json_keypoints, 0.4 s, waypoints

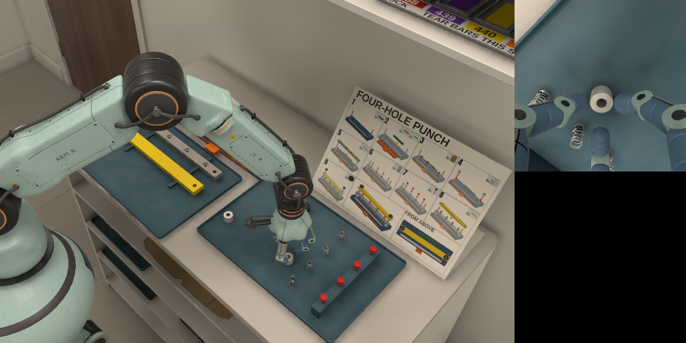R 460 -331 50, 0 0 -100, 93 36 0, 30, tips 0 -23 147, 20 11 147, -20 12 147. Base. Camera -131 -816 1125, 49 48 -73, 70 -71 0
{"arm": {"points": [459.8, -330.1, 169.7, 436.2, -339.6, 49.8, 482.9, -321.4, 49.6], "thumb": [0.0, -23.1, 147.1], "index": [19.9, 11.2, 146.5], "middle": [-20.0, 11.8, 146.6]}, "base": [0.0, 0.0, 0.000]}

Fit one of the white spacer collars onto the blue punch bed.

{"arm": {"points": [461.6, -329.2, 143.6, 437.8, -338.7, 23.7, 484.6, -320.6, 23.5], "thumb": [0.0, -23.2, 147.1], "index": [20.1, 11.0, 146.5], "middle": [-19.3, 11.4, 146.5]}}
